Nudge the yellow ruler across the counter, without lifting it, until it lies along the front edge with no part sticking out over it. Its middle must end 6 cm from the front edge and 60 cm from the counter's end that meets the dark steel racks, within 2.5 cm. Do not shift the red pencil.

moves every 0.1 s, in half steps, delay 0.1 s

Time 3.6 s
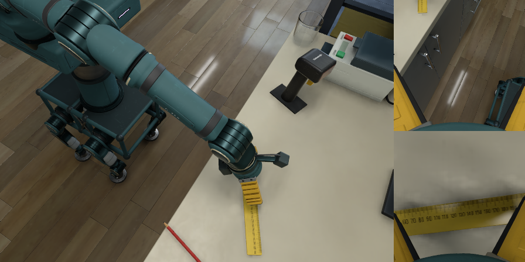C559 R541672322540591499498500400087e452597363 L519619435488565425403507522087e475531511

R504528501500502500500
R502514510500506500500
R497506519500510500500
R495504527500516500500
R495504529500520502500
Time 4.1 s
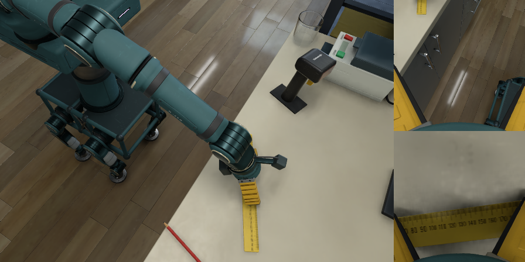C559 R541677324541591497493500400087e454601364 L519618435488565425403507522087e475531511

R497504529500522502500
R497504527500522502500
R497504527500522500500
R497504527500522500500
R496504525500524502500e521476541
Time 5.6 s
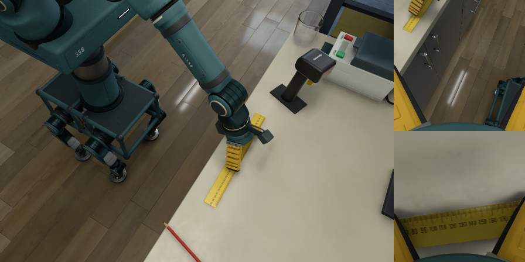C559 R538677344533592480448500415087e465582391 L519618435488565425403507522087e475531511

hold
R500484502
R500462502e499476518
R498430500e496458533
R489416504e493448542
R473404507e484432546
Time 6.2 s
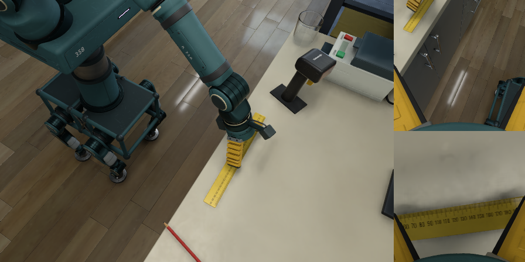C559 R538670344533592480448500415087e465578394 L519618435487565425403507522087e475531511

R459406509e470420540
R449422511
R445438512
R453458510
R467476506
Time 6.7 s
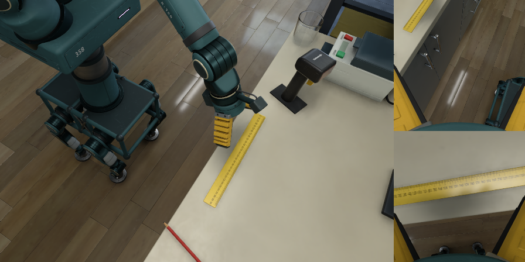C559 R527648346534592480448500415087e457558403 L519618435487565425403507522087e475531511

R482490503
hold
hold
hold
R500500500
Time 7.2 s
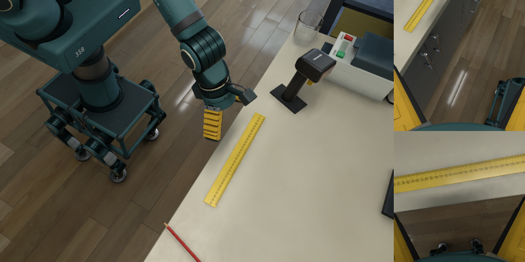C559 R523645347533592480448500415087e454554404 L519618435487565425403507522087e475531511

hold
hold
hold
hold
hold
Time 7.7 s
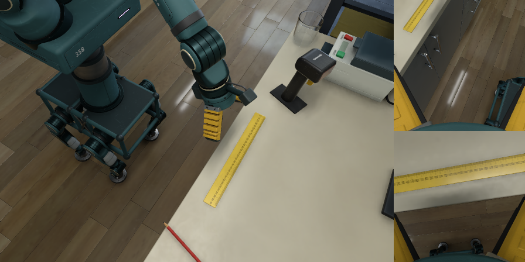C559 R523645347533592480448500415087e454554404 L519618435488565425403507522087e475531511

done
